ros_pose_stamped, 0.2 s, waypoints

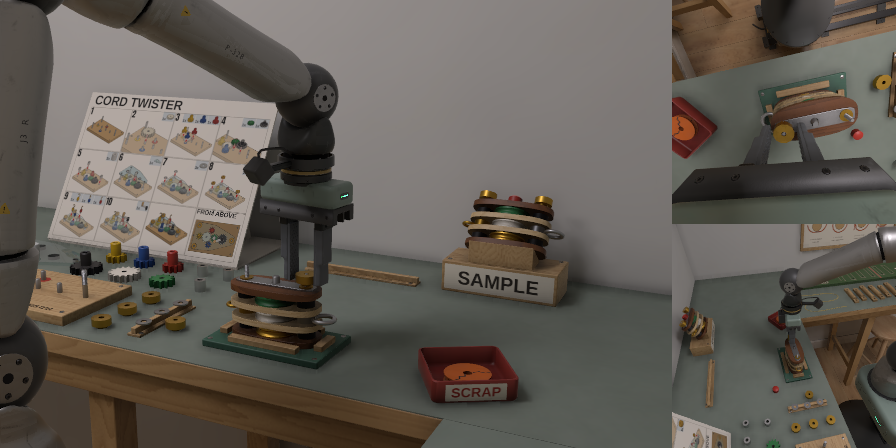R 400 -167 106, 0 0 -100, 12 99 0, 35. Camera -512 -651 435, 87 42 -25, 44 -90 1
pose: {position: {x: 0.4002, y: -0.1672, z: 0.1058}, orientation: {x: -0.062, y: -0.998, z: -0.002, w: 0.001}}
gripper: {position: 0.0348}

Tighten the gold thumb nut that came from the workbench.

pose: {position: {x: 0.4009, y: -0.1675, z: 0.1056}, orientation: {x: 0.385, y: -0.923, z: 0.001, w: -0.002}}
